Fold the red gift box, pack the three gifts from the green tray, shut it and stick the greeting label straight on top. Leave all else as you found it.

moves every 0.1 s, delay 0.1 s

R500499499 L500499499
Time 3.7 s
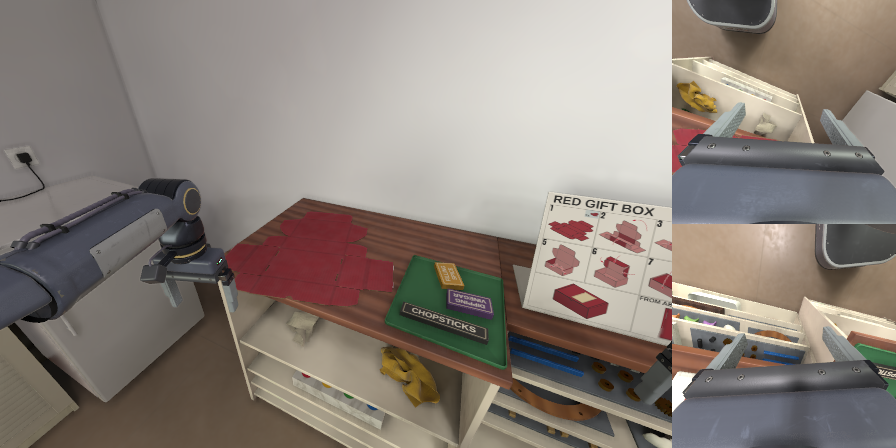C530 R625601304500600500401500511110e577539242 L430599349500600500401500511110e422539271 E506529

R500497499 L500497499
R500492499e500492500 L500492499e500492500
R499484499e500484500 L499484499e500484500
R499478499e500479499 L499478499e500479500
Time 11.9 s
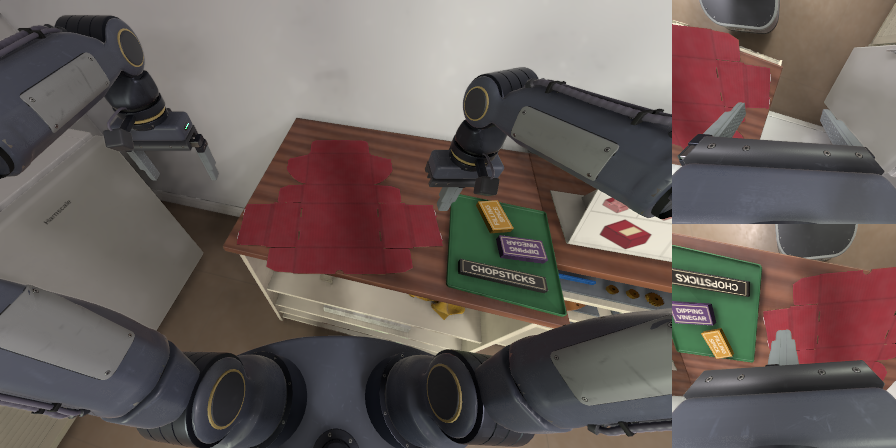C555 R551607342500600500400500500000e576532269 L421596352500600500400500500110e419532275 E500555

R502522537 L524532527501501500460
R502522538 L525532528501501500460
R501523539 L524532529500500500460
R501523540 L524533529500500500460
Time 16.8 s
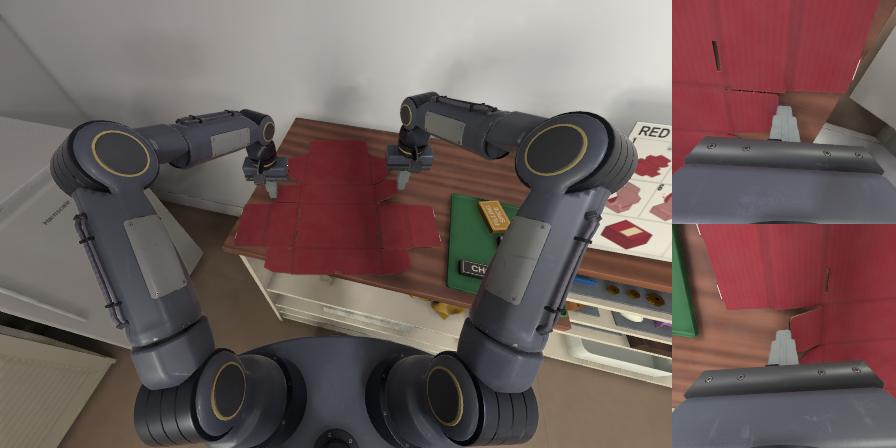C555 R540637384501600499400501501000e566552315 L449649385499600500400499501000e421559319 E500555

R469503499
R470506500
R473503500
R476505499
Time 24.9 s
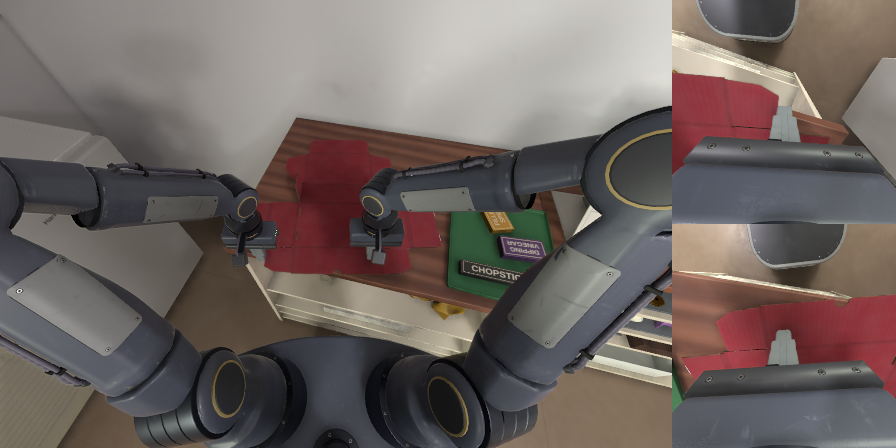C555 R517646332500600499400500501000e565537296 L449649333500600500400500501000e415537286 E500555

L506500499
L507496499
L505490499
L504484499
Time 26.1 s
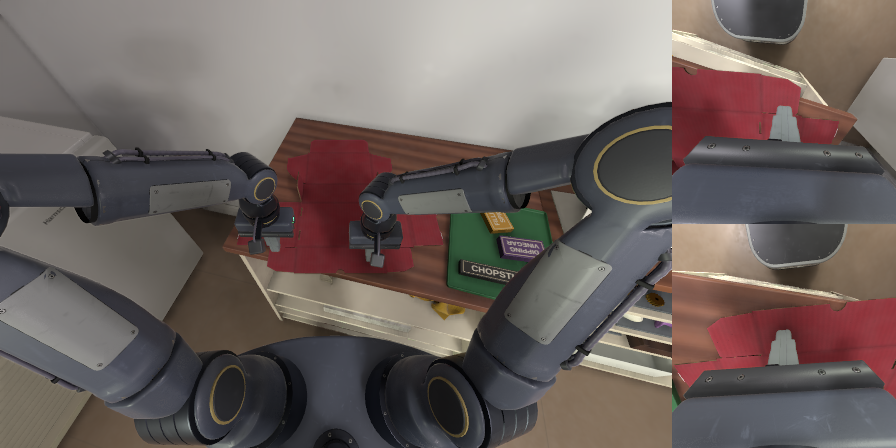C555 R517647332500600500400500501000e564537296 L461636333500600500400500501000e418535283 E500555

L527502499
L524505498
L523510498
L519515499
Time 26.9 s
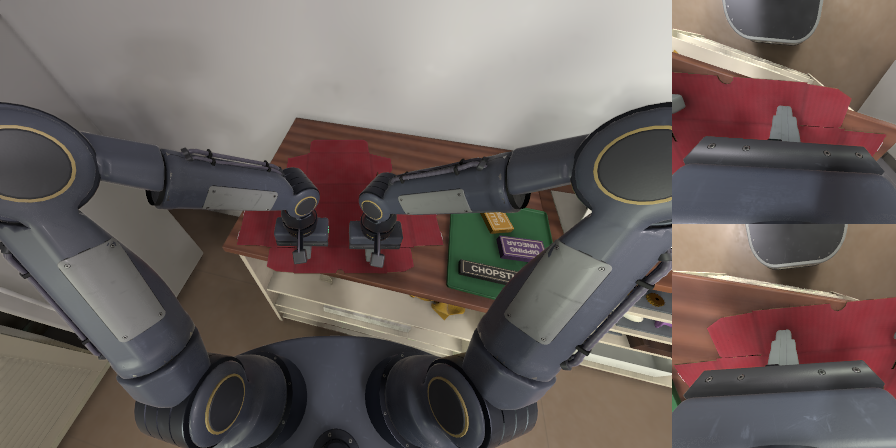C555 R517647332500600500400500501000e564537296 L478647332500600500400500501000e427539299 E500555

R500497500 L500500499
R501485500 L499480499
R502471499 L498461500500500500536
R502463498501500500500 L496455506499500500500
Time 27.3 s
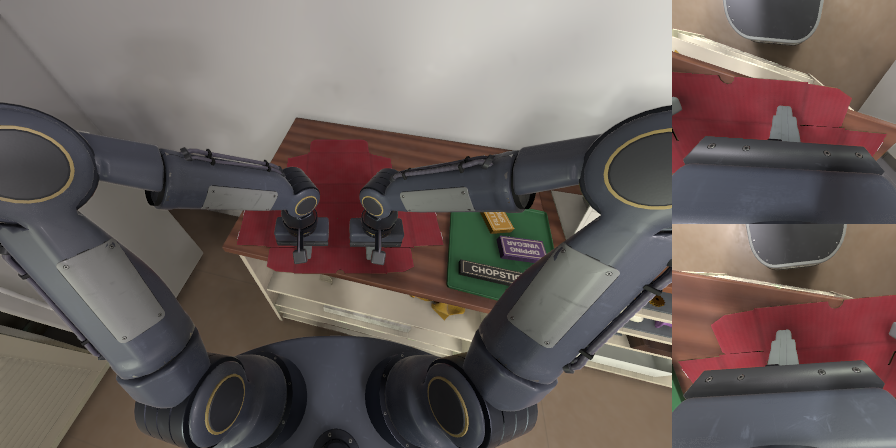C555 R518641332500600500400500501000e566536292 L478640332500600500400500501000e425537294 E500555

R503464498502500500536 L495459516497500500500
R505469496506500500500 L494471530495500500500e496507512
R506476493509500500500 L494484539494500500500
R507483491511500499500 L494491543493500500500
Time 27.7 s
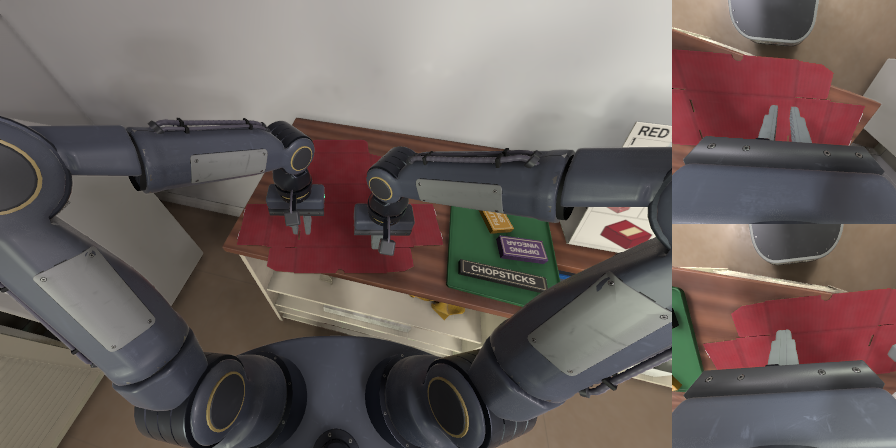C555 R520628330500600508400500501005e570532279 L475627344500600494400500501032e424539297 E500555

R508489491512500499500 L494492545493500501500
R508494491513500500500 L493495546493500501500
R507497492513500500500 L494499545493500500500
R506500493513500500500 L494502544493500500500
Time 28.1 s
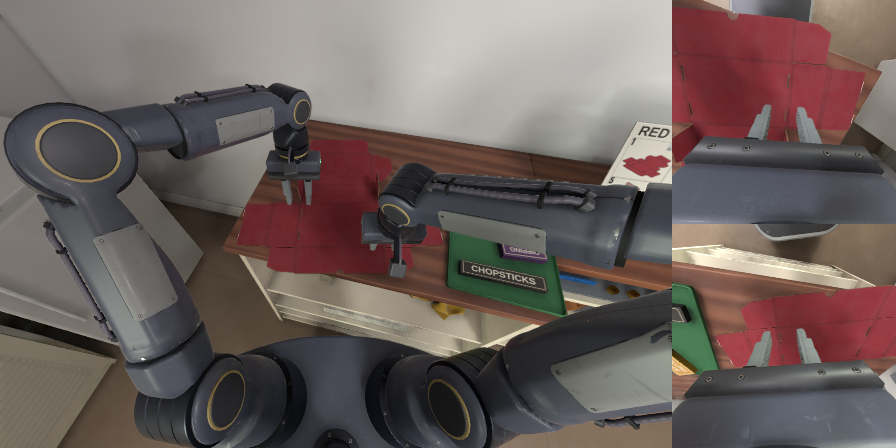C555 R523625327501597526400500501036e573531265 L473625363500598483400500501036e428548312 E500555

R506502494512500500500 L494505545493500500500
R506504495512500500500 L495506545493500500500
R506504496511500500500 L495506541494500500500
R504503496508500500500 L497503527496500501500
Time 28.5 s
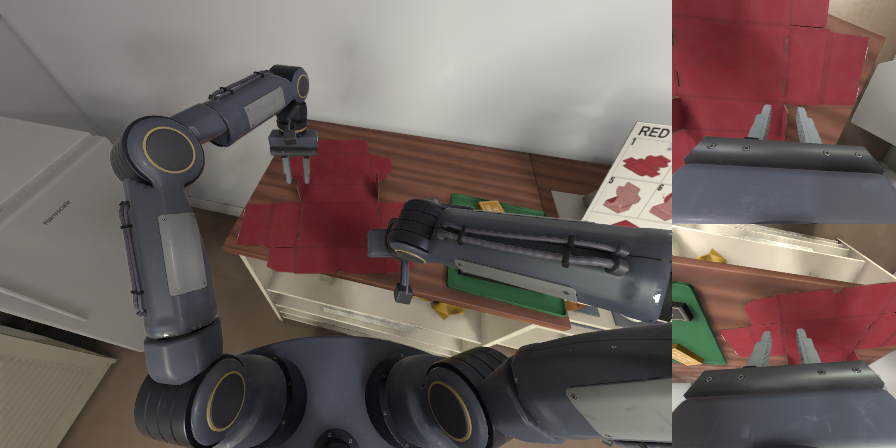C555 R525627325501591541400500501036e575531259 L470627380500596473400500501036e435560324 E500555

L499500510
hold
hold
hold
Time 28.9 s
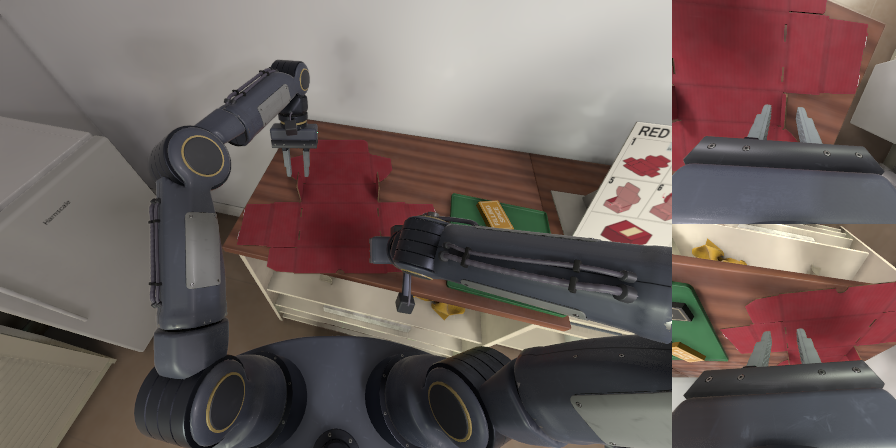C555 R526627325501589545400500501036e575531257 L470627385499595470400499502036e440568330 E500555

R508503502496500500464 L503498485505499499464
R516507505492499500500 L506497470510499499500e473464472
R520508506490500500500 L508496460511499500500
R523509507488500500500 L510501456510499500500
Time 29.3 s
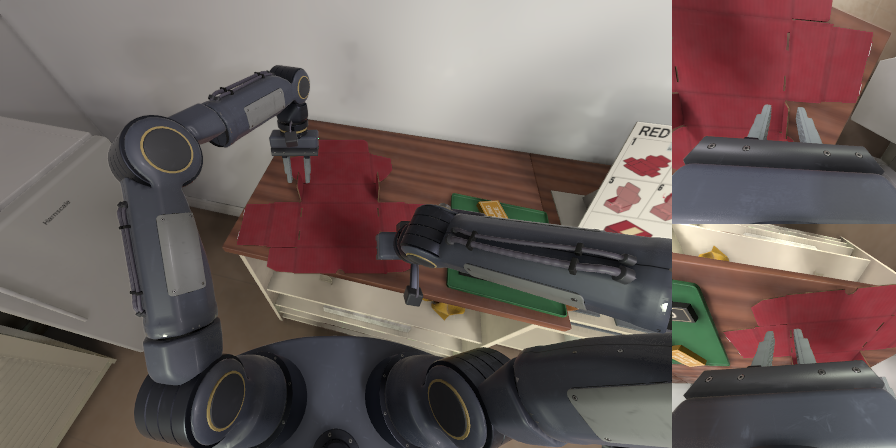C555 R531630327500593536400500501013e575531258 L472627375500598481400500500028e432555320 E500555

R526510508487500500500 L510507452509499499500
R527511508486500500500 L510512449508500499500
R526512508487500500500 L509516449506500500500
R524514508487499499500 L509517451505500500500
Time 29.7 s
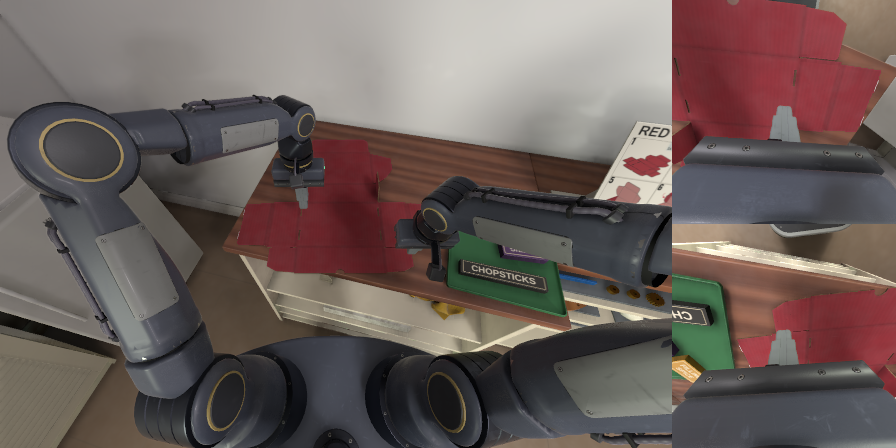C555 R542634330500599517400500501000e574531265 L476631355500600494400500500000e427543305 E500555

R520518507487499499500 L509520452505500500500
R512525505489500500500 L509526458504500500500
R506529503492500500500 L507532467503500500500
R501525502 L504532483e504505511
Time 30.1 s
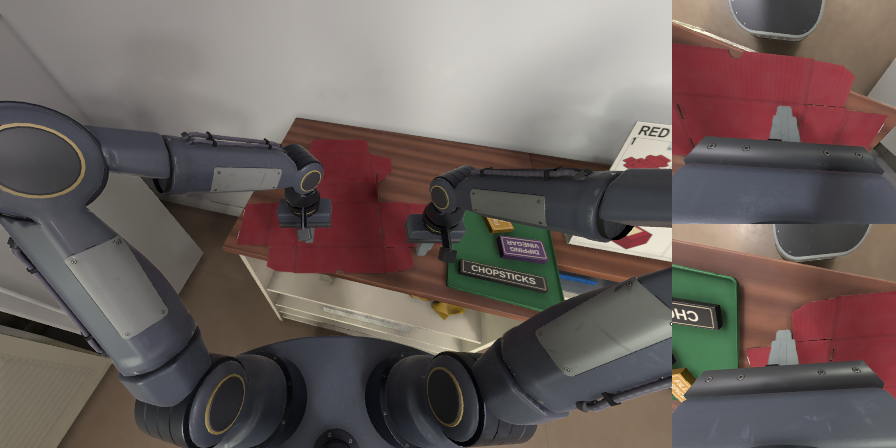C555 R548643333500600502400500500000e574533276 L480641339500600500400500499000e427539299 E500555

R498517500 L501526493
R496508499500500500500 L500514498
R495501499
hold
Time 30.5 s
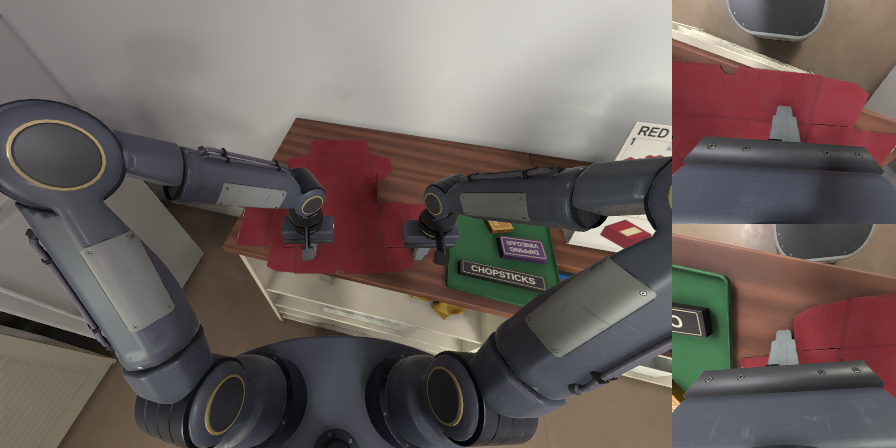C555 R548649334500600500400500500000e574535284 L480648336500600501400500499000e429541303 E500555

R496502499500500500500
hold
hold
R496501499
R495500499
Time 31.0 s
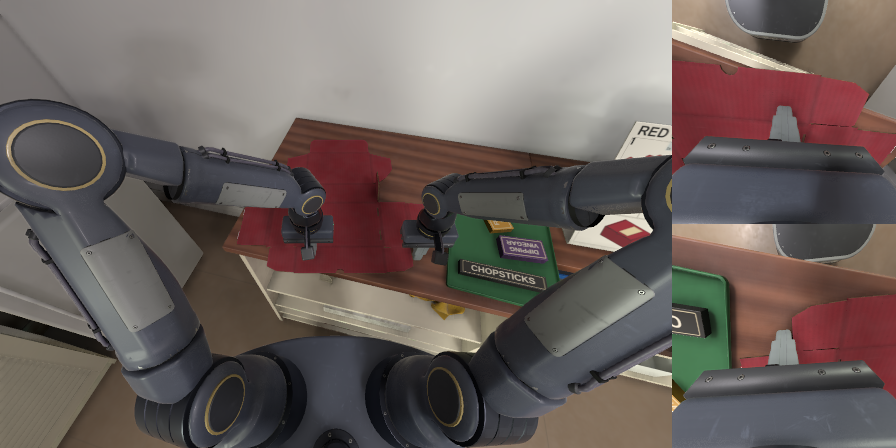C555 R547649334501600500400501500000e573535285 L480648336500600501400500499000e429541303 E500555

R494500499
R495500500
R495498500
R495495500
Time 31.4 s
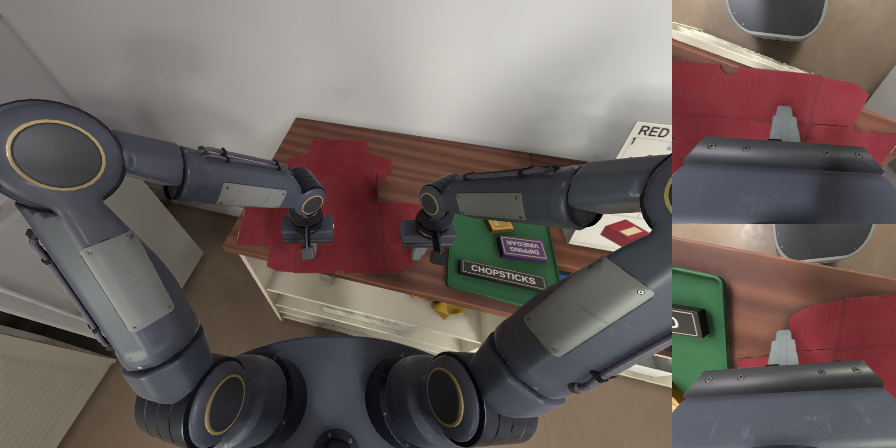C555 R546649333501600499400501500000e573535285 L480648336500600501400500499000e429541303 E500555

R495492499
R494489499
R493486499
R491483500
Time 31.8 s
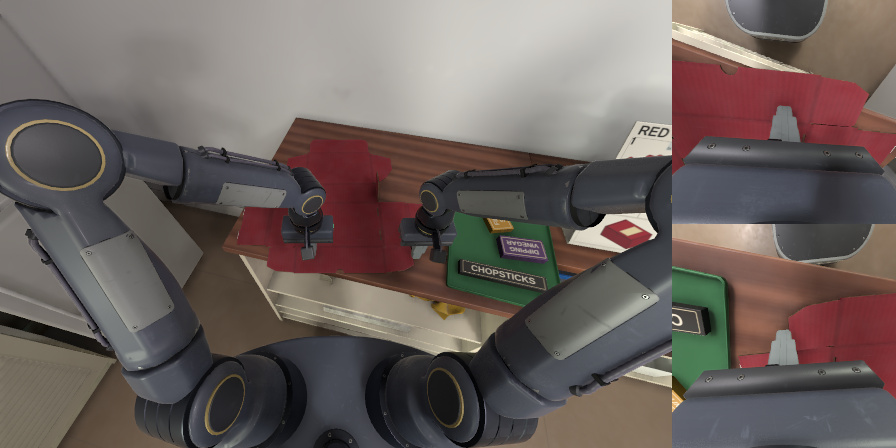C555 R546646333501600499400501500000e573535283 L480648336500600501400500500000e429541303 E500555

R488482500
R485482500
R482484500
R479487500
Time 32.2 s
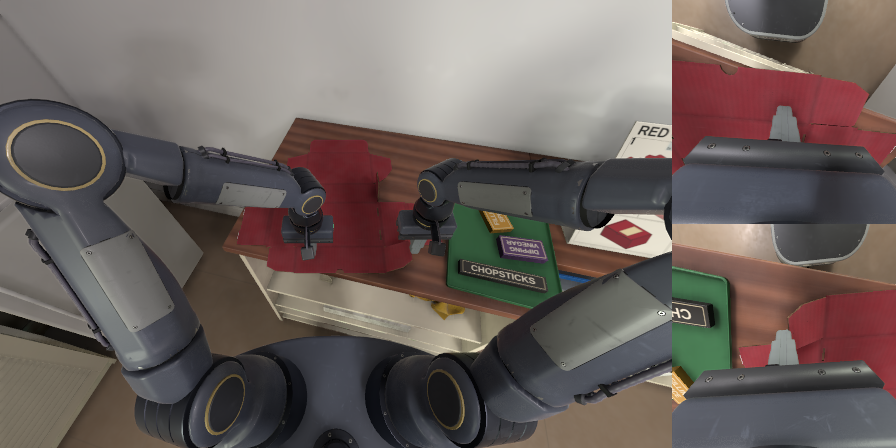C555 R542638334502600499400502500000e572533279 L480648336500600501400500499000e429541303 E500555

R472495500
R467504500
R470504499
R473501499 L497503499
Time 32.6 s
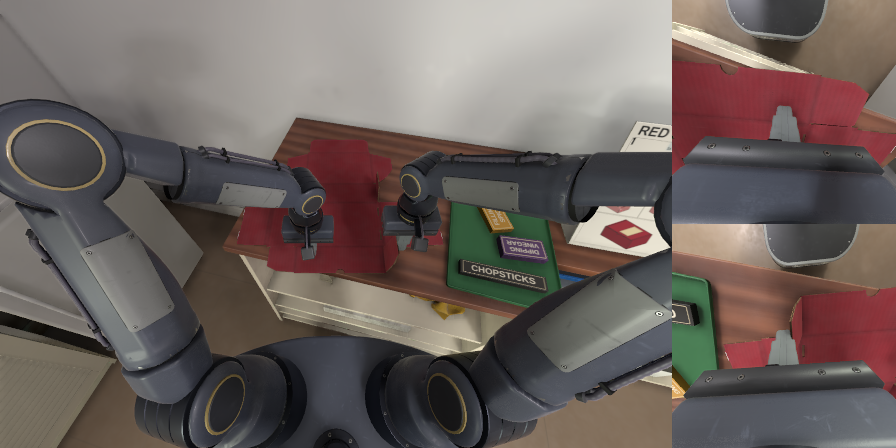C555 R531637334501600499400501500000e569533284 L481648336500600501400500500000e429541303 E500555

R475505499 L484493498
R477510499 L468483496
R480513498 L456484496
R484517498 L449493495
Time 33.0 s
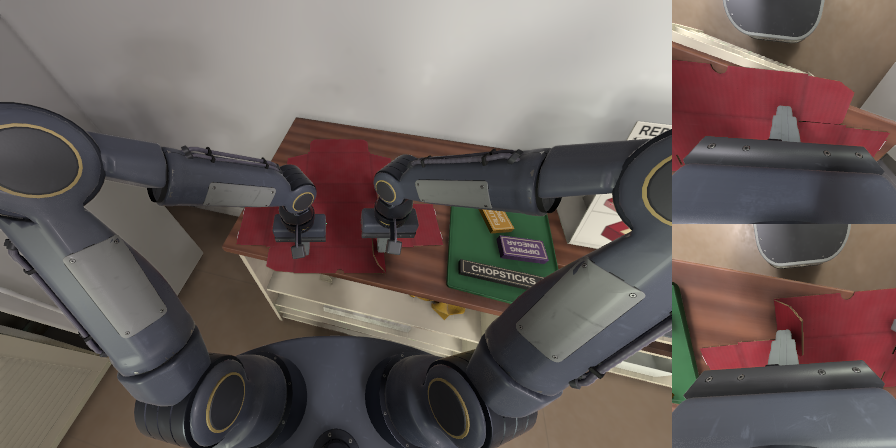C555 R521640333501600500400501500000e564535290 L472644335500600500400500500000e422538293 E500555

R491520499 L447500496
R497519499 L451503496
R500512499 L467512497
L486521498
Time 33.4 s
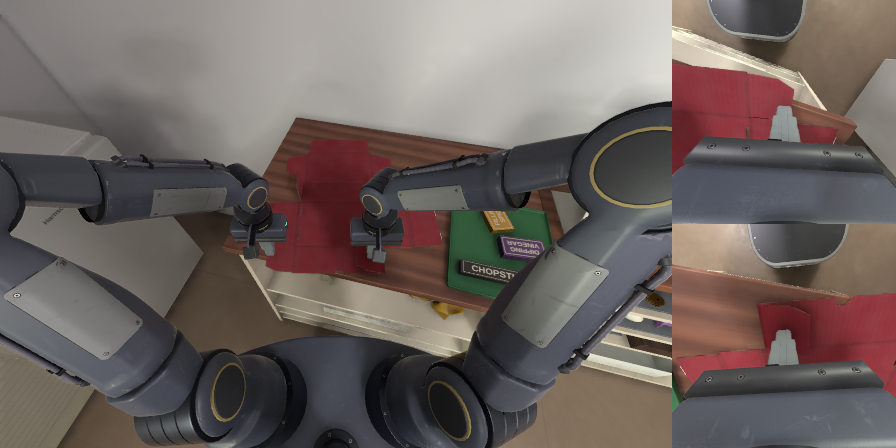C555 R518647333500600500400500500000e562536295 L451644334501600500400501499000e415536285 E500555

L499517500
L504506500
hold
hold
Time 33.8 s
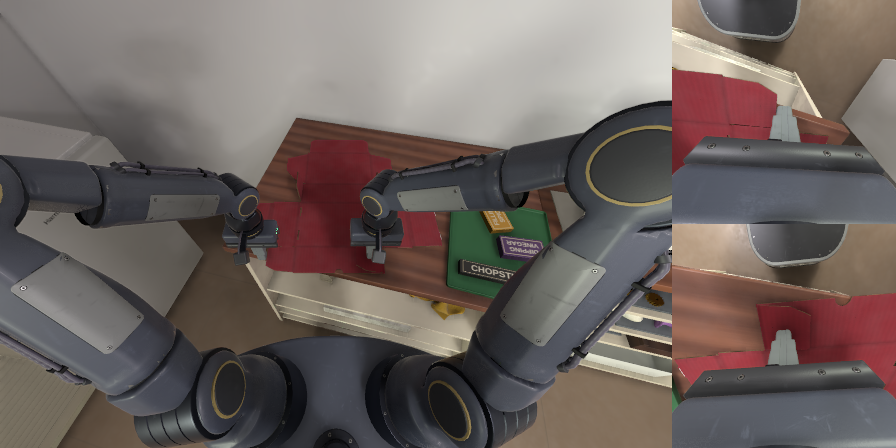C555 R518647334500600500400500500000e562536295 L449649334500600500400500500000e415537288 E500555

L505503500
L505502500
L506502500
L507502500
L506500500
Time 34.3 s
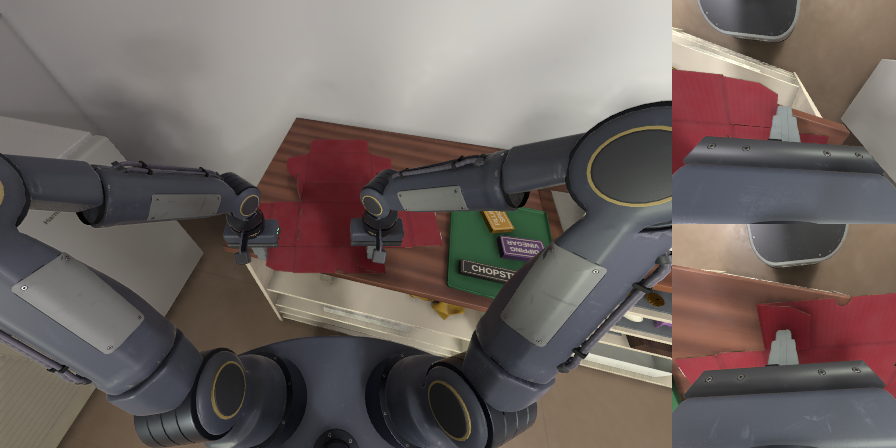C555 R518647334500600500400500500000e562536295 L450649334499600500400499499000e416537288 E500555

L505497500
L505493500
L506489500
L508486500
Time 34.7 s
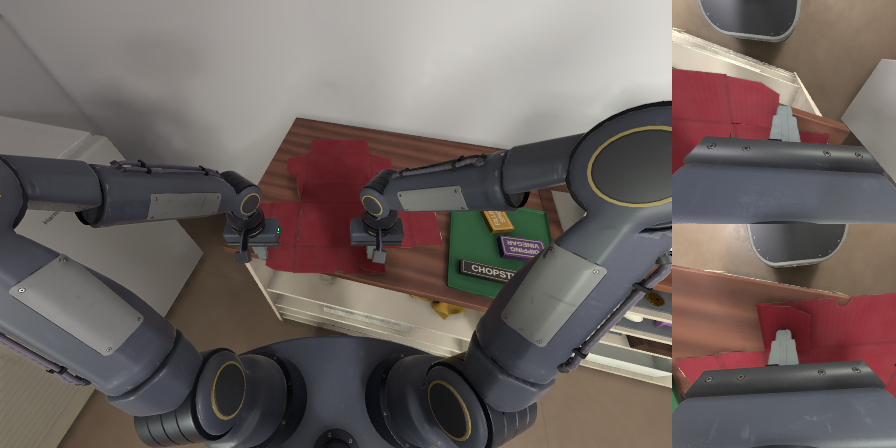C555 R518647333500600500400500500000e562536295 L450647334499600500400499500000e416537287 E500555

L510484500
L512483500
L516482500
L519483500
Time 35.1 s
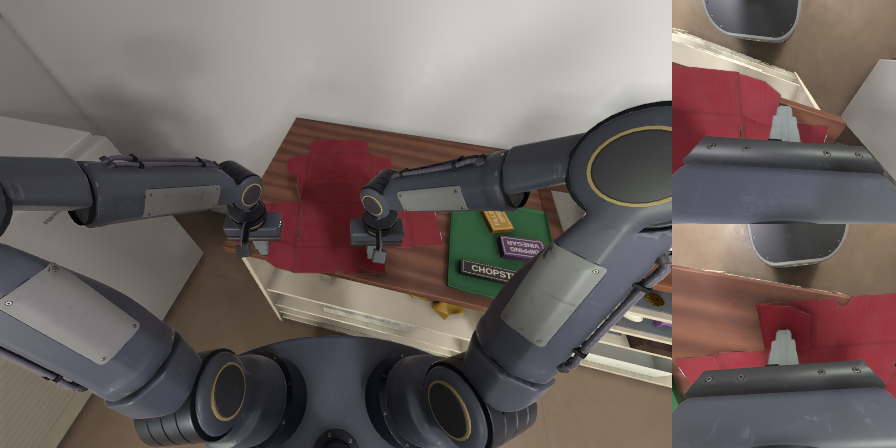C555 R518647334500600500400500500000e562536295 L453641334499600500400499500000e416536284 E500555

L523487500
L530495500501500498500
L536504500
L532505499
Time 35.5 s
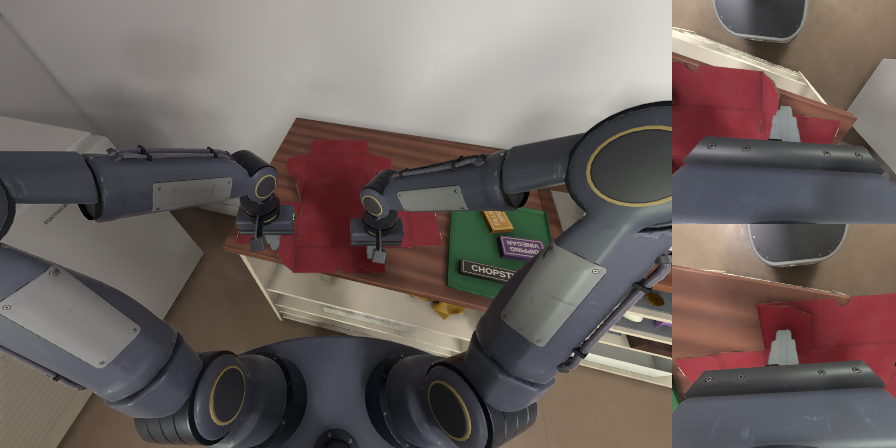C555 R518647334500600500400500500000e562536295 L464637334500600500400500500000e419535286 E500555

L529502499e508504518
L526504499
L524509500
L520514500
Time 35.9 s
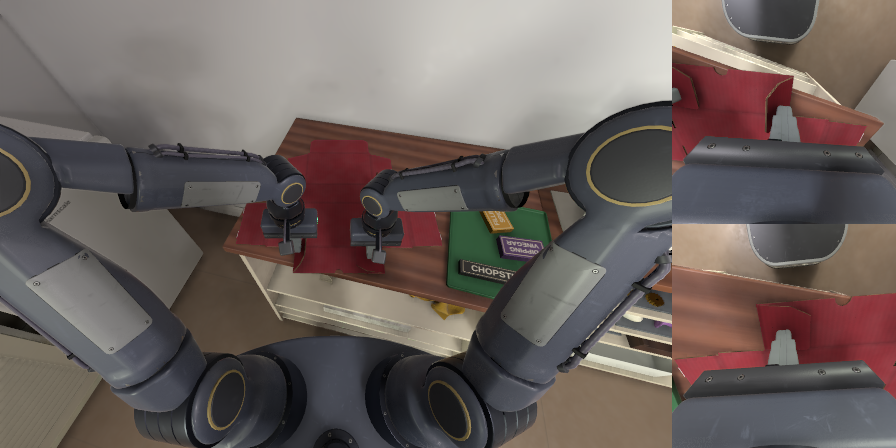C555 R518647333500600500400500500000e562536295 L473639334500600500400500500000e422537292 E500555

L515517499
L509517499
L504517499
L501510500
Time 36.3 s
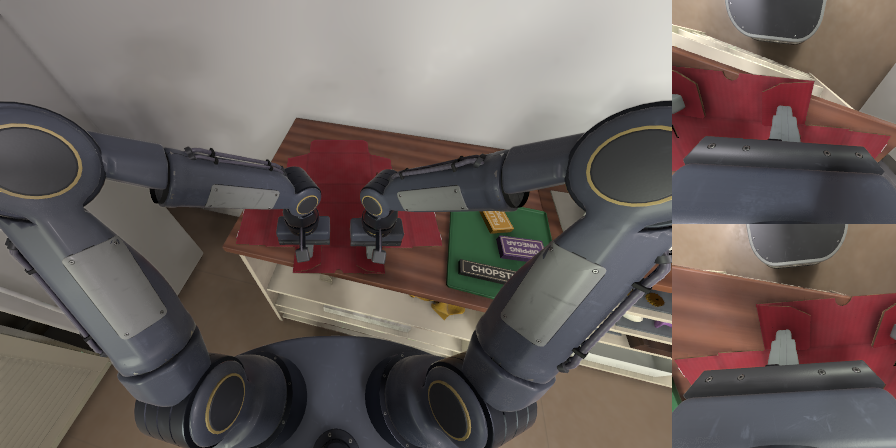C555 R518647333500600500400500500000e562536295 L479646334500600501400500500000e427539299 E500555

R501503499 L500502499
R501490499 L499485499
R502475499 L497466501500500500536
R502464499501500500500 L496455507499500500500
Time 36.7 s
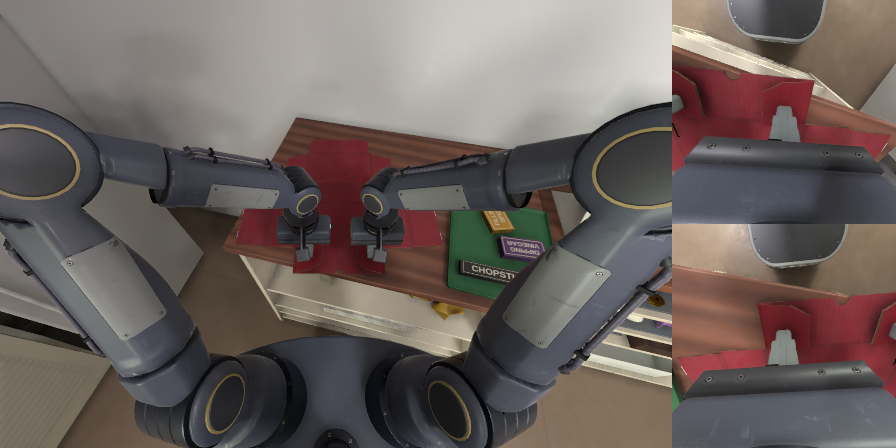C555 R518642333500600499400500500000e563535291 L479640334501600501400501500000e425538295 E500555

R503463497502500500536 L495457514497500500500
R505468496506500500500 L494470528495500500500
R507473493509500500500 L493483539494500500500
R508482491511500500500 L492491544493500501500
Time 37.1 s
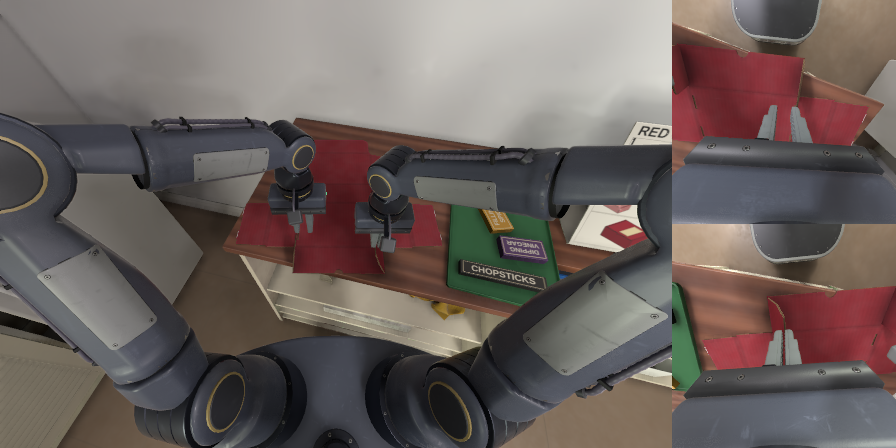C555 R520629332500600508400500500018e568531279 L476627345501600494400501500033e424539297 E500555

R507489491512500500500 L493493545493500500500e506522537
R507494492513500500500 L493496544493500500500
R507497492513500500500 L493499544493500500500
R507500493512500500500 L494502544493500500500
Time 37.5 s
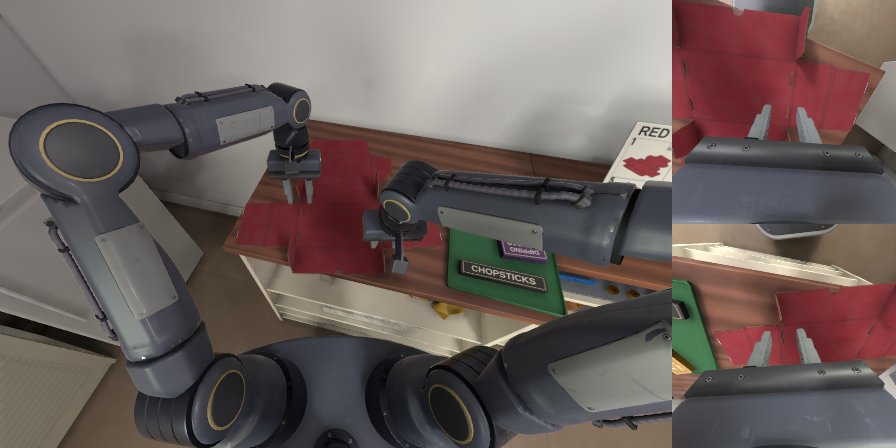C555 R523626329500597524400500500036e571530268 L473625362501599484400501500036e427546309 E500555

R507502494512500500500 L494504545493500500500
R506504495512500500500 L494506544494500500500
R506505495512500500500 L495505541494500500500
R504503496508500500500 L496503527496500501500
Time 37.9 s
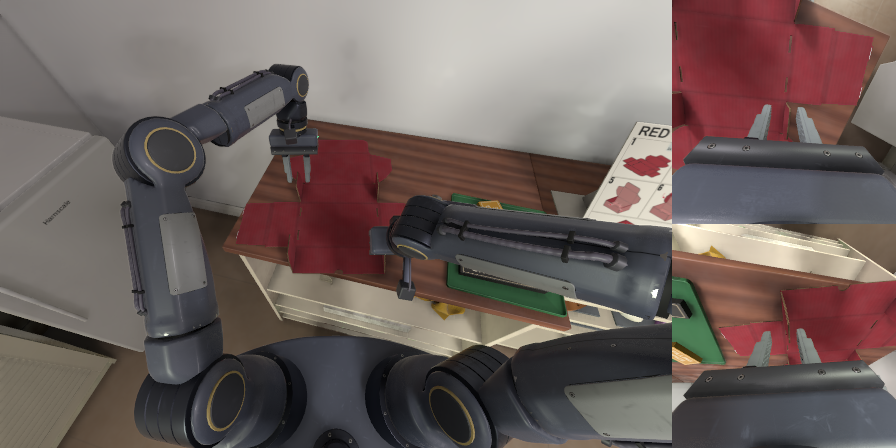C555 R526627327500591541400500500036e574531259 L471627381501596474400501500036e435560325 E500555

hold
L499499501
L499499499501500500500
hold
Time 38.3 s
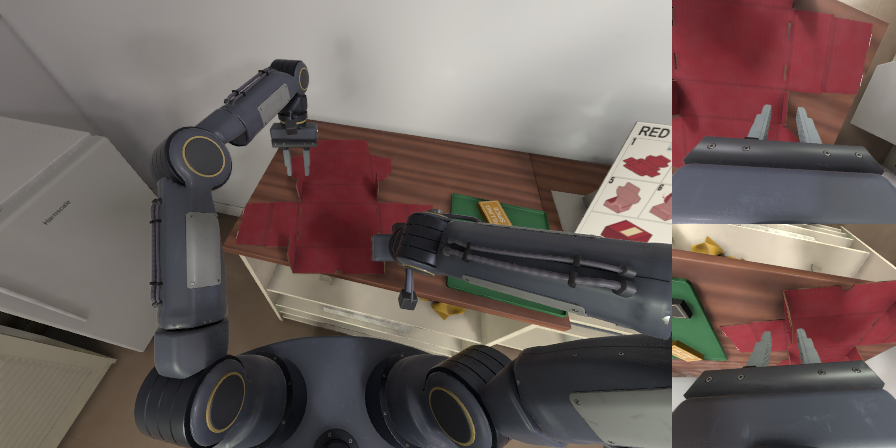C555 R527627326500589545400500500036e575531257 L470627386500596471400500500036e440568330 E500555

R500500500
hold
hold
R499513502502500500500 L500511498496500500500
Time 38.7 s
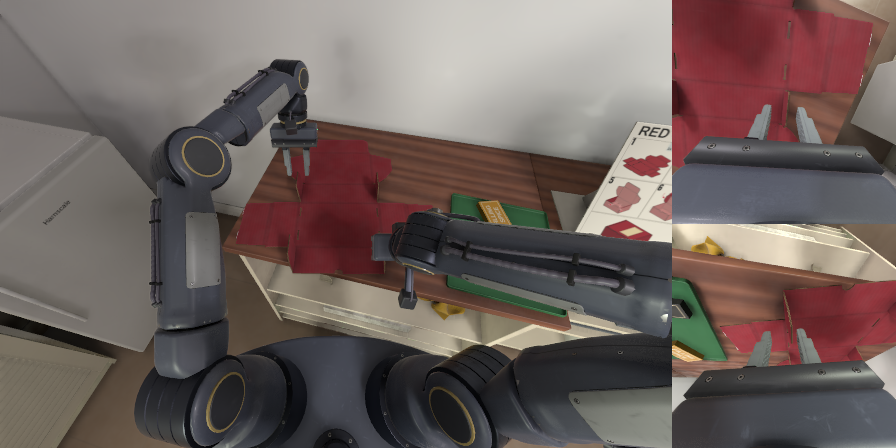C555 R527627326500589545400500500036e575531257 L470627386500596471400500500036e440568330 E500555

R498527505504501500500 L499522496491501500500
R498530506503501500500 L499526496490501500500
R498523504503500500500 L499520497492501500500
R499513501 L500510497496500500500
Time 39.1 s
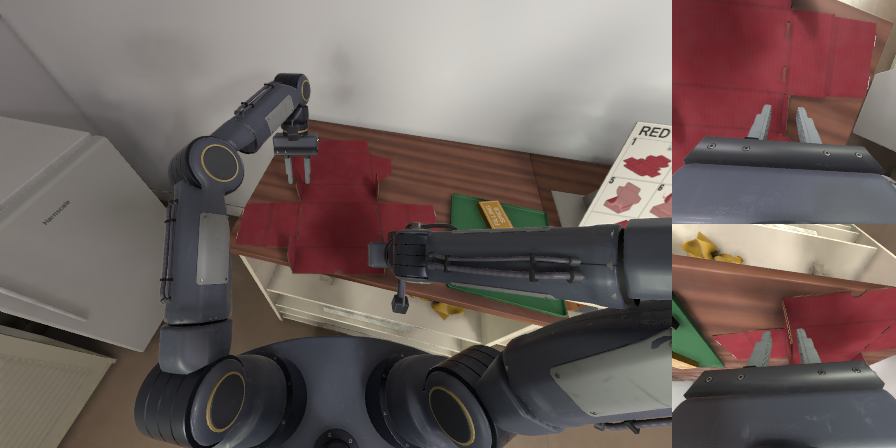C555 R526638329501587549400500501036e570530269 L470637385500591460400500501036e443577335 E500555

hold
hold
R499499499500500500464 L500499499500500500464
hold
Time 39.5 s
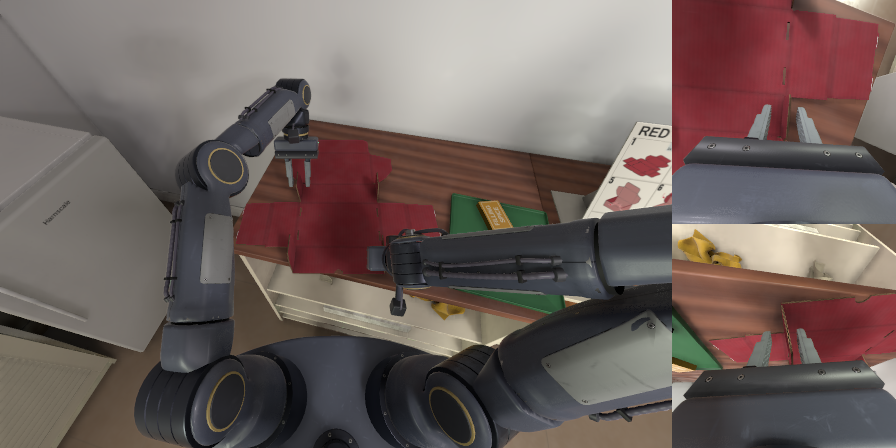C555 R526640329500587550400500501036e569530271 L470637385500591458400500501036e444578335 E500555

hold
R500499499
hold
hold
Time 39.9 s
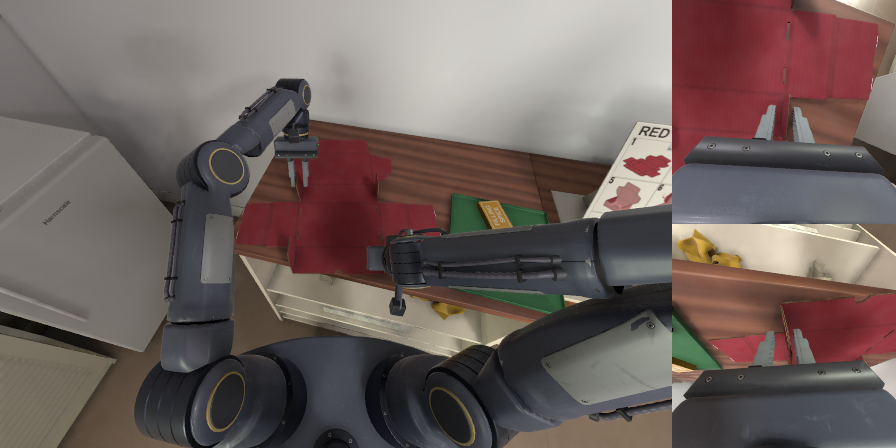C555 R526639329500587550400500501019e569530271 L470638385500591458400500501016e444578335 E500555

hold
hold
R500499500499500500500 L500499499501500500500
R501497502493501500500 L500498496508500500500
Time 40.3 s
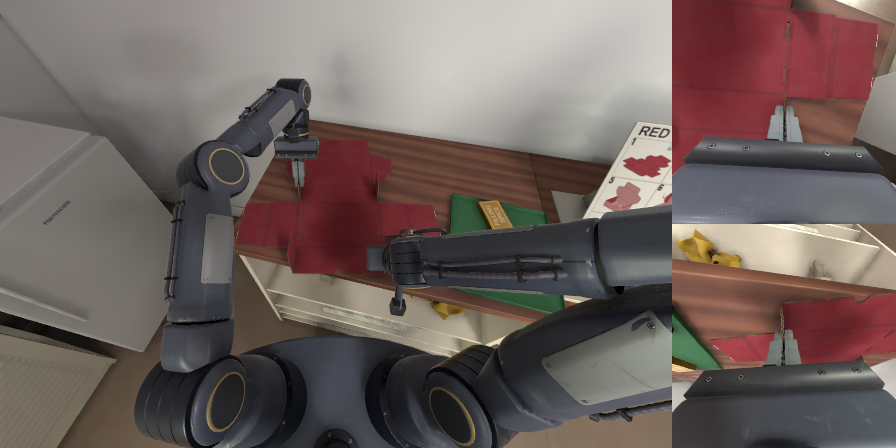C555 R526639329501587549400500501002e569530271 L470638385500591458400500501002e444578335 E500555

R501494504486501500500 L500496493516500499500
R500493506483500500500 L499496491519500499500e470459474
R500494506483500500500 L499497490519500500500e474465473
R500494507482501500500 L500497490519500500500
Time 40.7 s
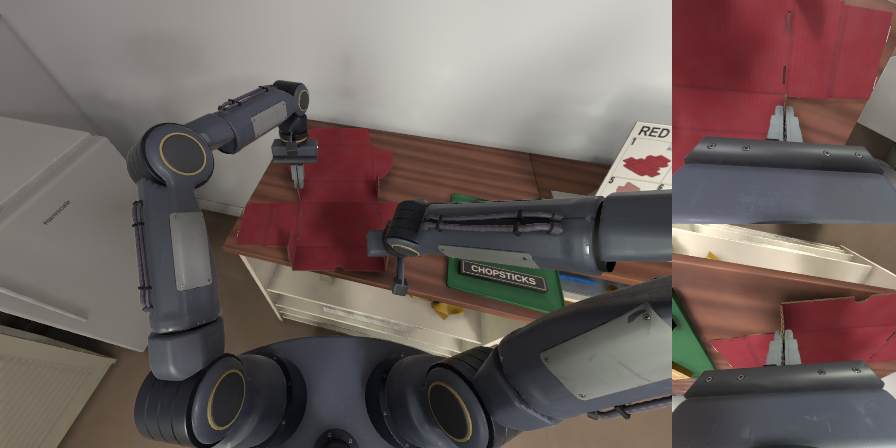C555 R526637331501595531400501500002e570531272 L470636382500598480400500501002e435565328 E500555

R500495507482501500500 L500498490519500499500
R499495508482501500500 L500499490519500499500
R499496508482501500500 L500500490519501499500
R499496508482501501500 L500500490519501500500
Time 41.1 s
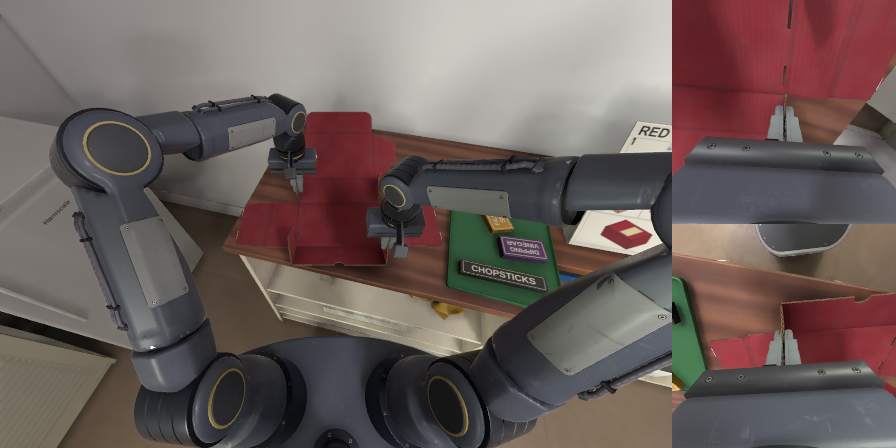C555 R526635334501600504400501500002e569533282 L470636379500600508400500500002e428552315 E500555

R500497508482501501500e499513533 L500501490519500500500
R500498509483501500500e498515534 L500502490519500500500
R500499509483500500500 L500503491519501500500
R500499509483500500500 L499504491518500500500
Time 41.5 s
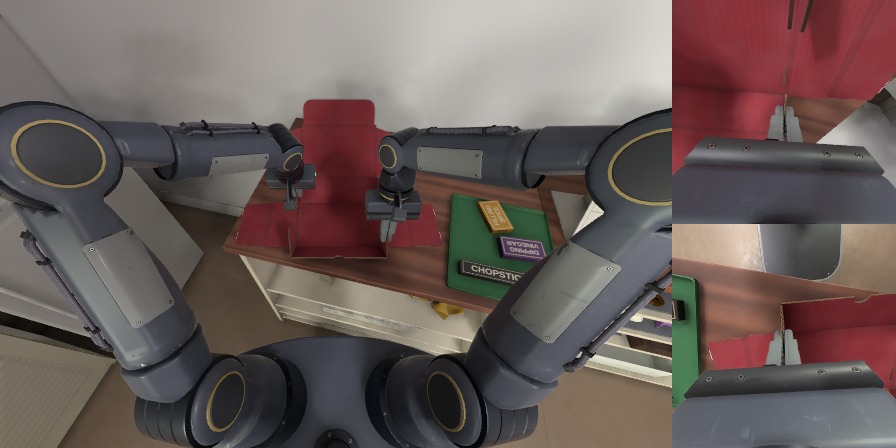C555 R526634338500597478400500500002e568538295 L470636375500593537400500500002e426542303 E500555

R500500509482501500500 L499505491518500500500
R500500508483501500500 L499505491517500500500
R500501507485501500500 L499506492515500500531
R500501506484501500500 L500505493510500500500
